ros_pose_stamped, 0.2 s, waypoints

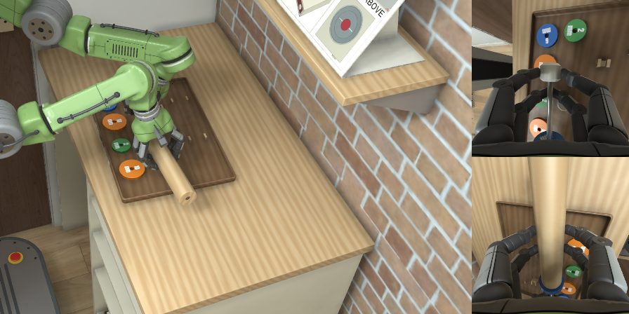R 499 -220 101, 26 -5 -96, -96 -5 -26, 38, tips 18 -26 146, 18 27 146, -18 27 146, -18 -26 146. L 492 -11 89, -29 38 -88, 95 2 -30, 26, tips 19 21 146, 18 -21 146, -18 -5 145, -18 4 145. Base. Camera 55 -1283 1272, 37 60 -71, 90 -41 12
right_pose: {position: {x: 0.4985, y: -0.2205, z: 0.1010}, orientation: {x: -0.716, y: 0.685, z: -0.114, w: 0.073}}
right_gripper: {position: 0.0378}
right_thumb: {thumb_x: 0.0182, thumb_y: -0.0264, thumb_z: 0.1461}
right_index: {index_x: 0.0184, index_y: 0.0274, index_z: 0.1463}
right_middle: {middle_x: -0.0184, middle_y: 0.0274, middle_z: 0.1462}
right_ring: {ring_x: -0.0184, ring_y: -0.0264, ring_z: 0.1459}
left_pose: {position: {x: 0.4919, y: -0.0111, z: 0.0886}, orientation: {x: -0.700, y: -0.671, z: -0.027, w: 0.243}}
left_gripper: {position: 0.0263}
left_thumb: {thumb_x: 0.0185, thumb_y: 0.0210, thumb_z: 0.1458}
left_index: {index_x: 0.0184, index_y: -0.0213, index_z: 0.1457}
left_middle: {middle_x: -0.0184, middle_y: -0.0052, middle_z: 0.1446}
left_ring: {ring_x: -0.0184, ring_y: 0.0042, ring_z: 0.1451}
base: {forward: 0.0000, left: 0.0000, turn_left: 0.000}

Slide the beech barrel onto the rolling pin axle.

right_pose: {position: {x: 0.4989, y: -0.2149, z: 0.1008}, orientation: {x: -0.716, y: 0.685, z: -0.115, w: 0.072}}
right_gripper: {position: 0.0229}
right_thumb: {thumb_x: 0.0189, thumb_y: -0.0003, thumb_z: 0.1356}
right_index: {index_x: 0.0184, index_y: -0.0095, index_z: 0.1296}
right_middle: {middle_x: -0.0184, middle_y: -0.0104, middle_z: 0.1284}
right_ring: {ring_x: -0.0184, ring_y: 0.0087, ring_z: 0.1309}
left_pose: {position: {x: 0.4917, y: -0.0250, z: 0.0895}, orientation: {x: -0.701, y: -0.671, z: -0.026, w: 0.241}}
left_gripper: {position: 0.0117}
left_thumb: {thumb_x: 0.0188, thumb_y: -0.0032, thumb_z: 0.1356}
left_index: {index_x: 0.0194, index_y: 0.0147, index_z: 0.1277}
left_middle: {middle_x: -0.0184, middle_y: 0.0247, middle_z: 0.1246}
left_ring: {ring_x: -0.0184, ring_y: -0.0269, ring_z: 0.1231}
base: {forward: 0.0001, left: 0.0000, turn_left: 0.000}
